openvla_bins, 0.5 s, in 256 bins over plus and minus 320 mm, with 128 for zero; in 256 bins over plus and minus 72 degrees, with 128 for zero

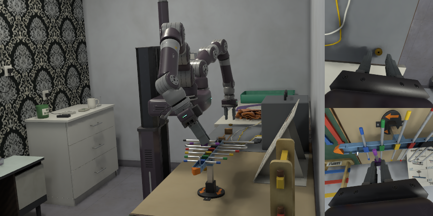R 142 106 1281, 56 83 5, 18 -18 97, 15. L 444 64 2499, 7 99 15, -90 -1 43, 40. Base. Camera 535, -6 -99 -16

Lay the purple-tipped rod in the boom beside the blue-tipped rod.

117 137 101 126 142 129 0 128 128 128 128 128 128 108 128 128 128
